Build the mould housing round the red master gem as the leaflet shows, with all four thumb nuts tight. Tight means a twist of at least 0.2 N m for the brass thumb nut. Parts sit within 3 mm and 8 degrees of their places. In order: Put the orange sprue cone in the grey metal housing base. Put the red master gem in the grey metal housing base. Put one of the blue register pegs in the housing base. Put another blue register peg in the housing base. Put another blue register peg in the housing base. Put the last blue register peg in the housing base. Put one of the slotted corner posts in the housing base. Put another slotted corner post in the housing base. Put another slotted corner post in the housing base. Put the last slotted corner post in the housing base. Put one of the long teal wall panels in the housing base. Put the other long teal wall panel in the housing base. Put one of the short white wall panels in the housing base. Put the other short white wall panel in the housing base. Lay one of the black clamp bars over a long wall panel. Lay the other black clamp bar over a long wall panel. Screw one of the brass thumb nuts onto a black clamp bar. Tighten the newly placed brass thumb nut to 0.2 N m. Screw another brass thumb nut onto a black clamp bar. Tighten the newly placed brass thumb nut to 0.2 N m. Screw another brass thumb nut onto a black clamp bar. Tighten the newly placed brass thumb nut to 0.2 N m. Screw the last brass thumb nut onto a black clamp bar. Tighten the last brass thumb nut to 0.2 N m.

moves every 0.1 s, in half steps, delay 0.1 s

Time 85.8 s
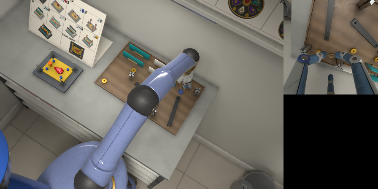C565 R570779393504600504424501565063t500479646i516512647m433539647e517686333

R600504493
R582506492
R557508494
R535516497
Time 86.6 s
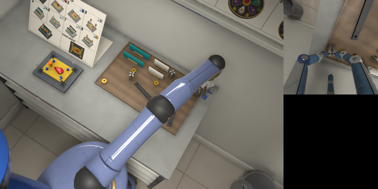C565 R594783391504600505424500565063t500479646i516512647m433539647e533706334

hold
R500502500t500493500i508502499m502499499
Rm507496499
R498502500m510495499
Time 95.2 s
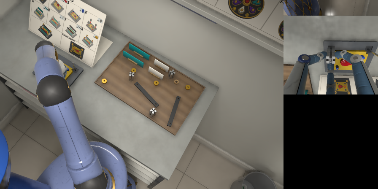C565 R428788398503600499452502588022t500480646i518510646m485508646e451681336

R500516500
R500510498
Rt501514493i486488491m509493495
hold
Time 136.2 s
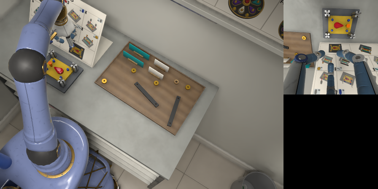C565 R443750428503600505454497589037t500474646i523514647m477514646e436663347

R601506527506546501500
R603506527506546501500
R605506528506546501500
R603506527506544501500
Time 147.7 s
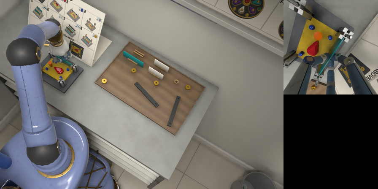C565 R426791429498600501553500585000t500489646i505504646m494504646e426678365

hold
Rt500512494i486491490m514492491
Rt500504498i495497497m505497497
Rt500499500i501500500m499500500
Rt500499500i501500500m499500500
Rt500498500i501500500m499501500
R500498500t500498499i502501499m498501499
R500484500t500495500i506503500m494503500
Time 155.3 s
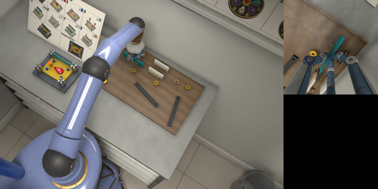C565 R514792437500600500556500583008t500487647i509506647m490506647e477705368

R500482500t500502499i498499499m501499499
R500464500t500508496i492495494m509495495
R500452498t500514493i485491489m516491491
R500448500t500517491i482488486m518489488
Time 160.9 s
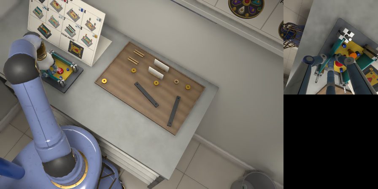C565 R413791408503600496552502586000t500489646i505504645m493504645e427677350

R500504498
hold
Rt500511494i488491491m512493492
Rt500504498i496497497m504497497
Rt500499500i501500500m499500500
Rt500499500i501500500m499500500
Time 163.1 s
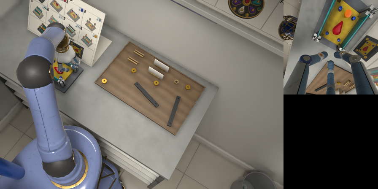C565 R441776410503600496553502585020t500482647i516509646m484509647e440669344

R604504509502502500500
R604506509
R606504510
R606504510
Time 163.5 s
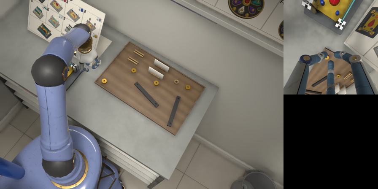C565 R464777412502600497553501585020t500482647i516509646m484509647e449670346

R604506509502502500500
R604506509
R604504509
R604504509502502500500
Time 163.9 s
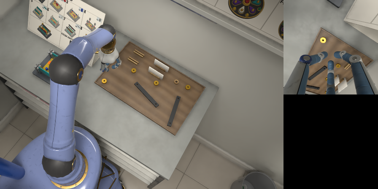C565 R484778413501600498554501584020t500482647i516509646m484509647e460673350

R604506507
R606506510
R604504509
R604504509502502500500
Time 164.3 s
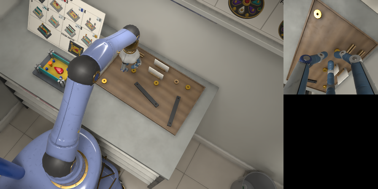C565 R510779415500600498555501584020t500482647i516509646m484509647e471680353

R604506509
R600506509
R592504507502500498500
R574506505
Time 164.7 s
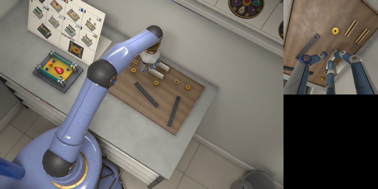C565 R533780417499600499555501583020t500482647i516509646m484509647e484690356

R552510504
R532516505
R518522503
R506516501
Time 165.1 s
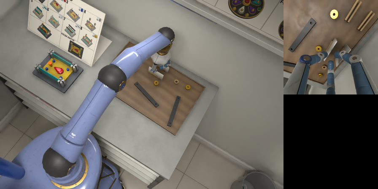C565 R543783417500600499555501583020t500482647i516509646m484509647e492700358

hold
R500500500
hold
R500502500
R498510500502502500500
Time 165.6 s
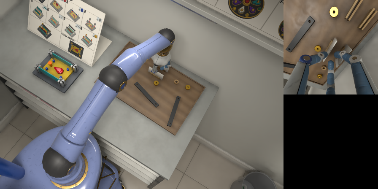C565 R544785418500600500555500583020t500482647i516509646m484509647e492701358

R496520497
R496524497
R496524499
R498522500
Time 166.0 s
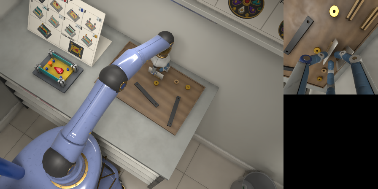C565 R543789417500600500556500583020t500482647i516509646m484509647e493701358

R500518500
R500510500
R500504500
hold
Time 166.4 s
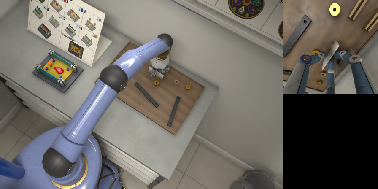C565 R543793417500600500556500583020t500482647i516509646m484509647e493703359

hold
Rt500504499i498499500m502499500
Rt500506499i496498500m504497500
hold
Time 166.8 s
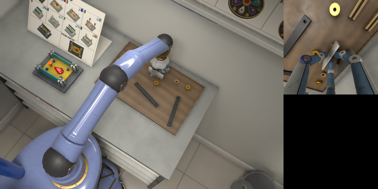C565 R543793417500600500556500583020t500483647i516509646m485509647e493703359

Rt500504500i496498500m504497500
Rt500504500i496498500m505498500
Ri496498500m505498500
Rt500499500i496497500m500500499
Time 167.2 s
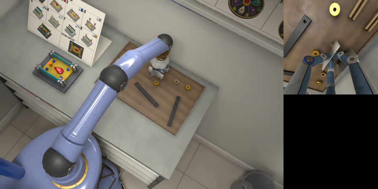C565 R543793417500600500556500583008t500489647i511507647m490507647e493703359

Ri496497500m499500499
Ri495496500
R500496500t500501500i499499499m500499500
R500482500t500508497i492495495m508495496
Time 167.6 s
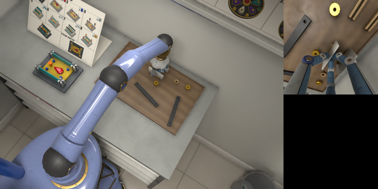C565 R543793417500600500556500583007t500487647i508505648m489507646e493703359

R500464500t500514493i486491489m516491491
R500454500t500517490i482488486m519489487
R498450500m515490489
R494448499498502500500m515490489
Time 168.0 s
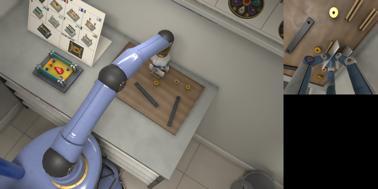C565 R543785417500600501556499583000t500490646i505504645m494505645e492700358

R488450498500506500500t500515492i484488488
R472460498500508500500m514489490
R454472497500510502500
R436484499500516502500e454460497
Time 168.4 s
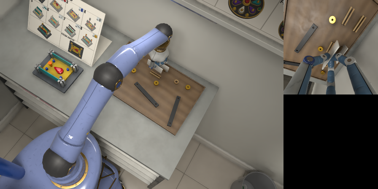C565 R538775417500600501560499580000t500490646i505504645m494504645e489694356

R419490498498520500500
R407492498498524500500
R399494497500528502500
R393494496500532502500
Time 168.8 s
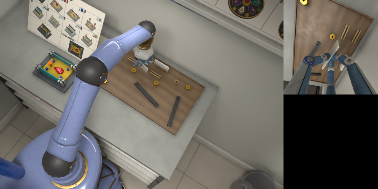C565 R520773417500600500572499569000t500490646i505504645m494504645e477684355

R394492494500534502500t500516491i485487488
R393492496498536502500
R393494496498538502500
R395494497500538500500
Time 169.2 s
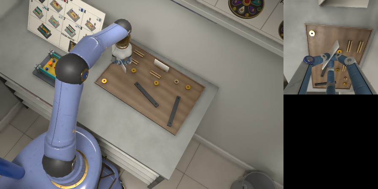C565 R499772417500600501586500551000t500490646i505504645m494504645e463676352

R395492497500538500500
R395492499500540502500
R394494503500540502500
R396494503500540502500i486486489m513488490
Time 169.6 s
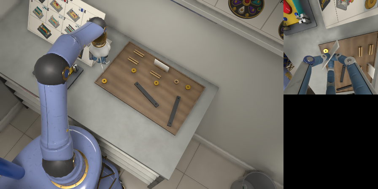C565 R473770417500600501598499519000t500490646i505504645m494504645e450671348

R394492505500540502500
R394494507498540502500
R395494511498538502500
R395494515500536502500
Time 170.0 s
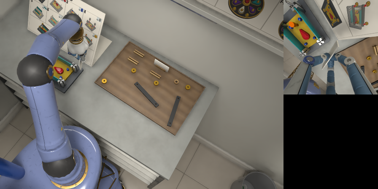C565 R449769419500600500599500488000t500489646i505504646m494504645e439670346

R395492515500534500500
R397492515500532500500
R396494517502530502500
R401494516502526502500
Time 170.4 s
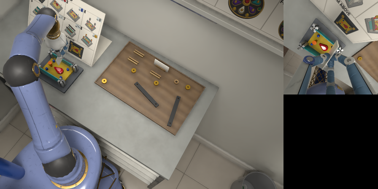C565 R426767423500600500593500463000t500489646i505504646m494504645e428673347

R409494515500522502500
R428498512500516500500
R448504509500510500500
R467514505502506502500t500517490i487486488m512488490
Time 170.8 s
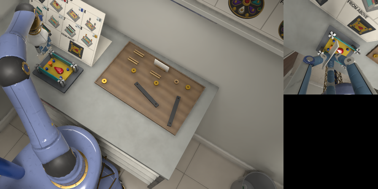C565 R408767426501600500586499450000t500489646i505504646m494504645e420679349

R483524504502504502500
R494516501
hold
R500500498500500500500
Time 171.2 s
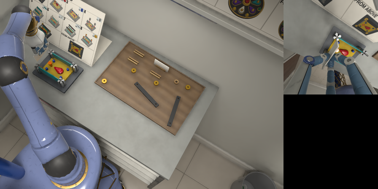C565 R404770427500600500585500448000t500489646i505503645m494504645e417681351

hold
R502500500i488486489m511488491
R504504501497500506500
R504508501495502509500
R504516501495502507500
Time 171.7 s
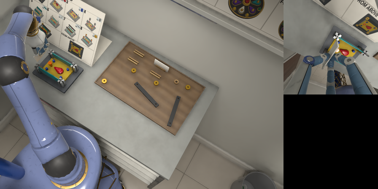C565 R405771427498600500585501447000t500489646i505503645m494504645e418681351

R504522499
R502526498500500502500
R500528500
R500522500
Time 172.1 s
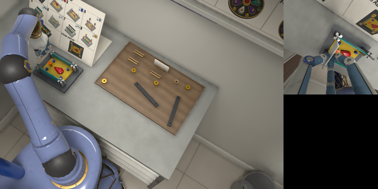C565 R405776427495600497585503447000t500489646i505503645m494504645e419683353

R500516500
R500514500
R500516500i489485490m510488492
R502522500
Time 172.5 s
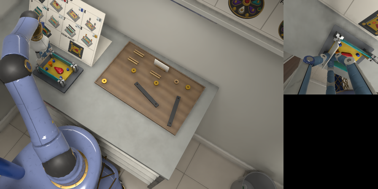C565 R405780427494600497585503447000t500489646i505503645m494504645e418685355

R502528500
R500532500
R500530498t501518489
R500528500
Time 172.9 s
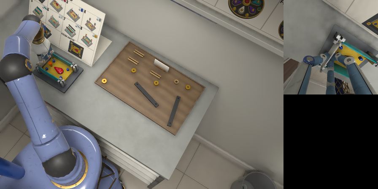C565 R405787427495600497585503447001t500489646i506503646m494503645e418687356

R500526500
R500516500
hold
hold
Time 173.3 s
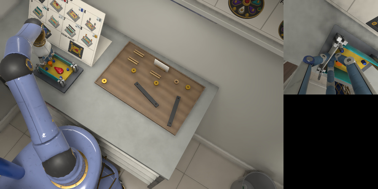C565 R405791427494600497585503447000t500489646i506503646m494503645e417689358

Rt500510495i494493495m505494496
Rt500501500i499500500m501500500
Rt500499500i501500500m499500500
Rt500499500i502500500m498501500
Rt500498499i502500499
R500498500t500498500i503501500m497501500
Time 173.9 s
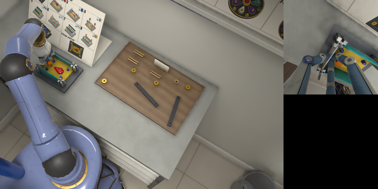C565 R405791427494600498585503447004t500487647i507504646m492505645e417689358

R500480500t500495499i508504500m494503500
R500460498t500496500i508504501m494503501
R500448498t500498500i505503501
R502444500
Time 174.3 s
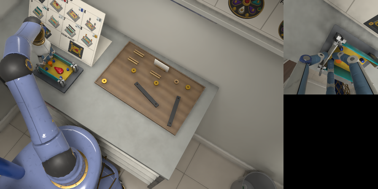C565 R405787427494600498585503447015t500482646i513507646m488507645e418687356

R514446500500496500500m499501501
R531456498500492500500
R547474497500490498500
R559490497500486498500
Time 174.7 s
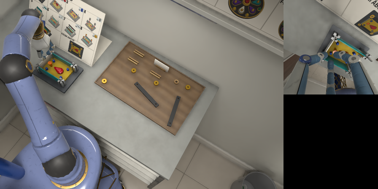C565 R409776426494600498586504449018t500482646i515508647m485508646e421682353

R580500494500482498500
R596502492502476498500
R602504491502472498500
R604504491503470496500
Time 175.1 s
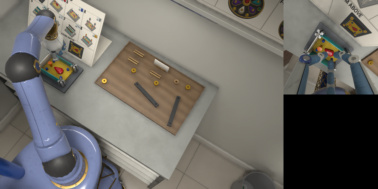C565 R423775425496600498591503459019t500482646i515508647m485509647e428678352

R606506493503468496500e538490500
R606504493505466497500
R606504495505464497500
R607504498503462496500
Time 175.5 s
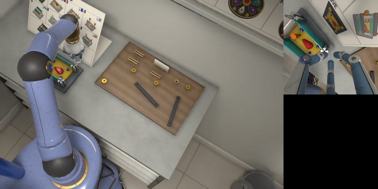C565 R449776423498600500599502486019t500482646i515509647m485509647e438675352

R607504502503462494500
R607504504503462494500
R607504504503462494500
R604504505505462493500
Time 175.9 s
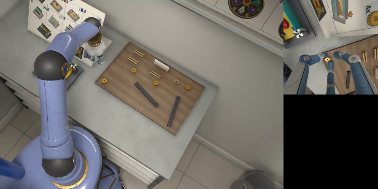C565 R473777422500600502599499515019t500482646i515509647m485509647e450676353

R606504510505462493500
R606504510503462492500
R606504510503462492500
R605504512503464492500
